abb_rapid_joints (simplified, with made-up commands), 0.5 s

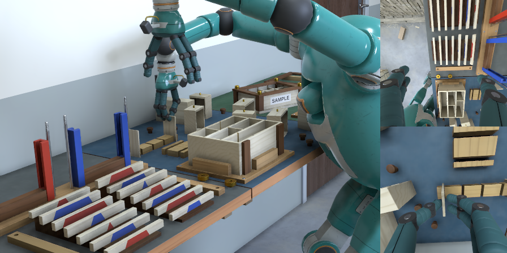R joints 108 79 -82 99 99 -81 -1, 530 -297 87, 0 1 -100, 72 70 1, 9, tips 0 -12 145, 12 14 146, -12 14 146. L joints 138 63 -87 64 -69 107 -17, 583 247 328, -1 0 -100, 63 -77 -1, 126, tips 0 75 145, 12 -74 147, -12 -74 147. Torso joints 390. Base. Camera 753 1672 598, -14 -95 -27, -99 16 -5
T_ROB_R: MoveAbsJ [107.6,79.4,-82.0,98.6,98.7,-81.3,-1.5], v10, fine, tool0;
T_ROB_R: g_MoveTo 9.0;
T_ROB_R: Set_thumb [0.0,-12.1,145.5];
T_ROB_R: Set_index [11.5,13.8,146.3];
T_ROB_R: Set_middle [-11.5,14.1,146.3];
T_ROB_L: MoveAbsJ [138.3,62.7,-87.2,64.3,-68.7,107.2,-17.5], v10, fine, tool0;
T_ROB_L: g_MoveTo 126.1;
T_ROB_L: Set_thumb [0.0,75.1,145.4];
T_ROB_L: Set_index [11.5,-74.0,146.6];
T_ROB_L: Set_middle [-11.5,-74.0,146.6];
Set_torso [390.0];
Set_base [0.0,0.0,0.0];

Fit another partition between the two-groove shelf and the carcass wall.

T_ROB_R: MoveAbsJ [107.6,79.4,-81.9,98.6,98.6,-81.2,-1.5], v10, fine, tool0;
T_ROB_R: g_MoveTo 0.0;
T_ROB_R: Set_thumb [0.0,-4.5,143.9];
T_ROB_R: Set_index [11.5,8.2,145.7];
T_ROB_R: Set_middle [-11.5,7.9,146.4];
Set_base [-0.1,0.1,0.0];
